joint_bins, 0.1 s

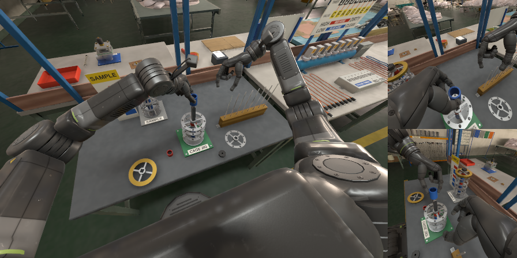R joints 49 50 -16 81 99 -101 -14, 453 -322 339, -35 35 -87, 71 71 0, 29, tips 15 16 125, 15 77 126, 6 43 74, -10 40 66, -22 39 59. L joints 75 8 -71 98 48 -71 83, 449 -172 329, -12 -49 -87, -97 23 0, 16, tips 15 -24 124, 15 -67 126, 7 -44 67, -10 -42 60, -22 -40 54. Torso joints 344. Base. Head -21 54. Camera 66 -29 685, 53 -21 -82, -36 -93 0

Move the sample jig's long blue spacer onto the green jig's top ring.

128 128 128 128 128 128 128 77 128 128 128 128 128 128 128 128 128 128 128 128 128 128 128 126 129 127 129 126 129 128 4 128 128 128 128 128 128 128 128 127 128 127 127 128 128 128 128 128 128 128 128 128
